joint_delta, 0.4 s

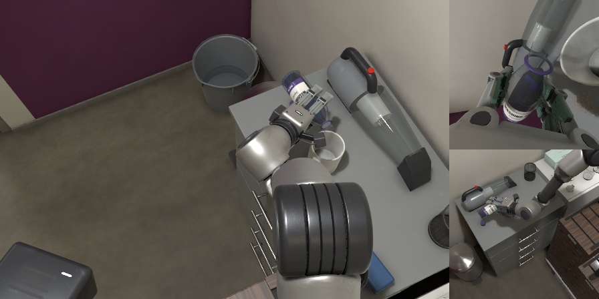R joints -68 39 116 -128 47 74, 621 544 146, 79 43 -43, -42 -13 -90, 54. Camera 226 86 1097, 15 42 -90, 91 -40 -4

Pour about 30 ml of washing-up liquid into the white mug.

R510506508444521594498
